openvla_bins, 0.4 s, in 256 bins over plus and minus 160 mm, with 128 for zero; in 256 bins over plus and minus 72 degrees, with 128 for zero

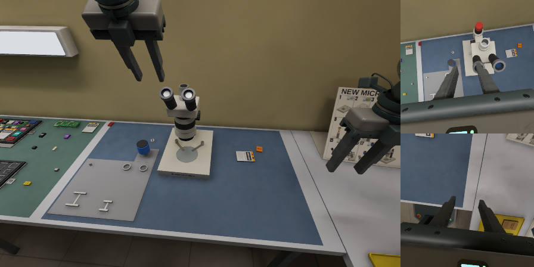R 378 87 459, 0 75 66, 100 6 -7, 60. L -128 -148 448, 4 40 92, 100 4 -6, 47. Base. Camera 580, 0 -76 -65

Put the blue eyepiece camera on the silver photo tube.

127 128 128 128 128 128 120 71 128 192 106 119 120 150 128 128 128
